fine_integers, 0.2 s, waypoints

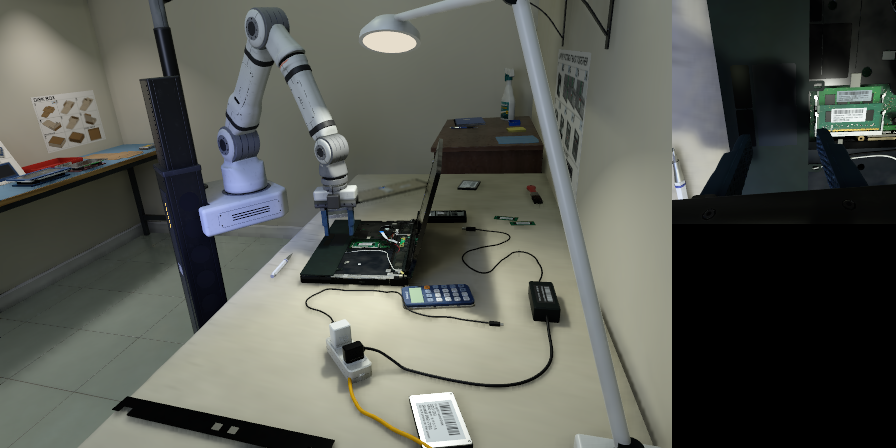R 154 -445 63, 0 0 -100, 75 -66 0, 56. Base. Camera -404 -1427 505, 46 82 -35, 85 -52 -9
15376,-44533,6295,28600,12914,-25,5644,0,0,0

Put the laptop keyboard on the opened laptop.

19848,-41468,7564,28125,13922,-20,6550,-22,0,1
